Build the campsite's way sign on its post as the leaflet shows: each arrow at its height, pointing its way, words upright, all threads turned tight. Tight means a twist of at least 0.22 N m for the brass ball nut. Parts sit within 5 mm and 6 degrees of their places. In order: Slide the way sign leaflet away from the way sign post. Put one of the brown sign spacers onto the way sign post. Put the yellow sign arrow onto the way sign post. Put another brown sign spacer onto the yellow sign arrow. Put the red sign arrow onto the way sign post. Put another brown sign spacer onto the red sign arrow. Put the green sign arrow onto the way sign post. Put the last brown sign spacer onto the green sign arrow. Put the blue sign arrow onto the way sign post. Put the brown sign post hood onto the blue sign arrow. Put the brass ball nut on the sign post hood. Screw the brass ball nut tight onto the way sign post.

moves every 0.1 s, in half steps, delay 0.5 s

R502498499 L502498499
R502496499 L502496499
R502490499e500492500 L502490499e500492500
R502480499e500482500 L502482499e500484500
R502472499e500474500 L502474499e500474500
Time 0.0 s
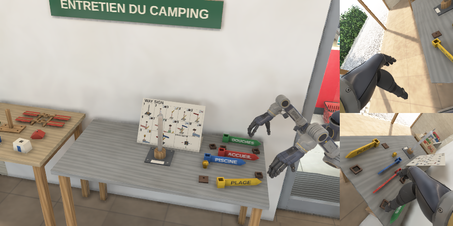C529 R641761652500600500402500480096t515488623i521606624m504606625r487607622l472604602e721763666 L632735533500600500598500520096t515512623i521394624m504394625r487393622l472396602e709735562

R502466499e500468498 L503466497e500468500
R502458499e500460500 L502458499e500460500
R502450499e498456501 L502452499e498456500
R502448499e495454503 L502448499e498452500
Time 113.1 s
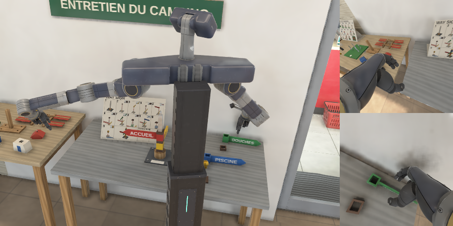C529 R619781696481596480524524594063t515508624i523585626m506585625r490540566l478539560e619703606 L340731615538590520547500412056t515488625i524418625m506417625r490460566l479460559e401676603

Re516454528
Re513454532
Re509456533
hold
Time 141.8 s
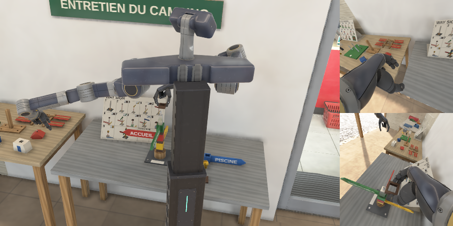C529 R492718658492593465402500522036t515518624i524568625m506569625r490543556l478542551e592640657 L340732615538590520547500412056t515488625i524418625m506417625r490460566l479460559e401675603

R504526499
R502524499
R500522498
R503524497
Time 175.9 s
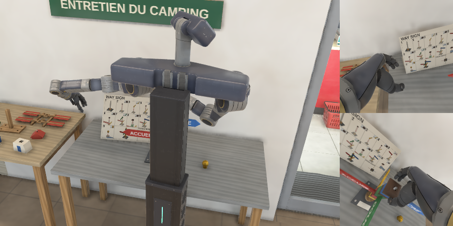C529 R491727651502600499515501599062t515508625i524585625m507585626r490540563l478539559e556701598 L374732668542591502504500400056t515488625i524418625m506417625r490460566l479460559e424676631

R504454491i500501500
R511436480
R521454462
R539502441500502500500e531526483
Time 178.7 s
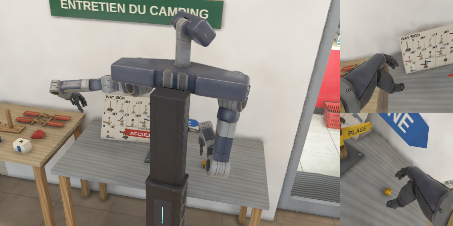C529 R554772625500600500519500598080t515499625i524594625m507594626r490540566l478539560e557721520 L374732668542591502504500400056t515488625i524418625m506417625r490460566l479460559e424676631

hold
hold
R501514496t500502500i500498500m500498500
R500530498t500504500i500495500m500495500
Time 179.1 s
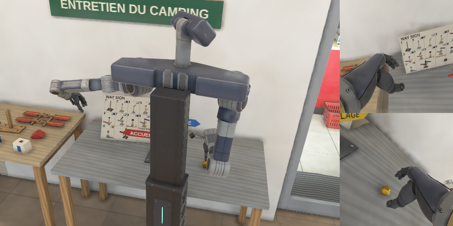C529 R560782627500600500519500598080t515499625i524594625m507594626r490540566l478539560e557722523 L374732668542591502504500400056t515488625i524418625m506417625r490460566l479460559e424676631

R500544498t500504500
R500552498t500504500i500495500m500495500
R500548498t500504500i500495500m500495500
R500538498500500500500t500504500i500495500m500495500
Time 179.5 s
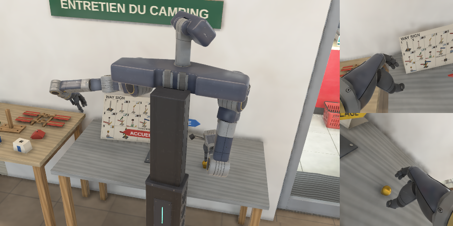C529 R560784627500600501520499598080t515499625i524594625m507594626r490540566l478539560e557722523 L374732668542591502504500400056t515488625i524418625m506417625r490460566l479460559e424676631

R500524498t500504500i500495500m500495500
R502514499t500504500i500495500m500495500
Rt500504500i500495500m500495500
Rt500504500i500495500m500494500
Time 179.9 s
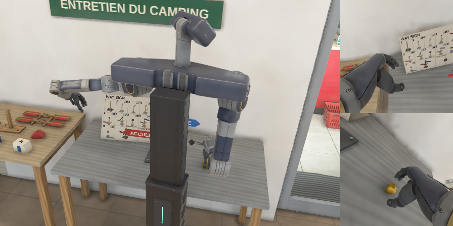C529 R560794627500600500520500598070t515504625i524589625m507588626r490540566l478539560e558723525 L374732668542591502504500400056t515488625i524418625m506417625r490460566l479460559e424676631

Rt500504500i500495500m500494500
Rt500504500i500495500m500494500
Rt500504500i500495500m500494500
Rt500504500i500495500m500494500
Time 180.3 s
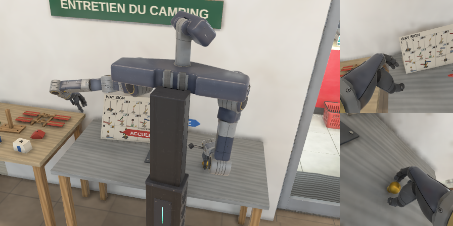C529 R560799627500600500520500598059t515508625i524582625m507582626r490540566l478539560e560723526 L374732668542591502504500400056t515488625i524418625m506417625r490460566l479460559e424676631

Rt500504500i500495500m500494500
Rt500505500i500495500m500494500
Rt500505500i500495500m500494500
Rt500505500i500495500m500494499
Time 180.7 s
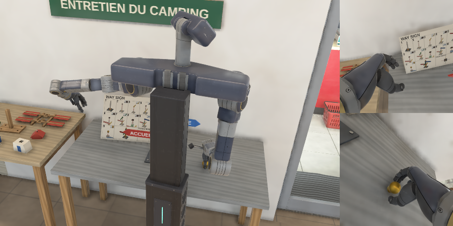C529 R560799627500600500520500598048t515513625i524576625m507575626r490540566l478539560e560723526 L374732668542591502504500400056t515488625i524418625m506417625r490460566l479460559e424676631

Rt500505500i500495500m500496499
Rt500501500i500494500m500499499
Rt500505499i500498499m500497499
Rt501509498i499497498m499495498r500500498l501501498
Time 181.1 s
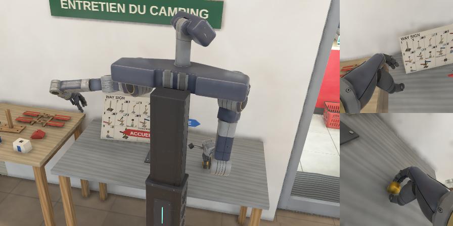C529 R560799627500600500520500598036t515518625i524570625m507568626r490540566l478539560e560723526 L374732668542591502504500400056t515488625i524418625m506417625r490460566l479460559e424676631

Rt501511498i499498499r500500497
Ri499497499l501500497
Ri500496500m500495499r500500497l500500497
Rt500508499i500495499r500500497
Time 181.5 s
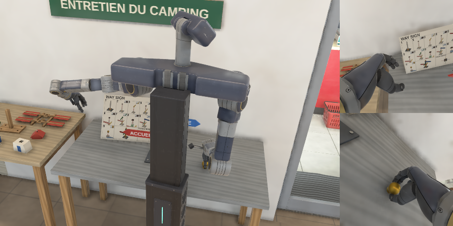C529 R560799627500600500520500598032t515519625i524566626m507565626r490540566l478539560e560723526 L374732668542591502504500400056t515488625i524418625m506417625r490460566l479460559e424676631

Rl500500498
R500496498r500500497l501501498
R500480498
R500460498m500495498r500501497l500501498
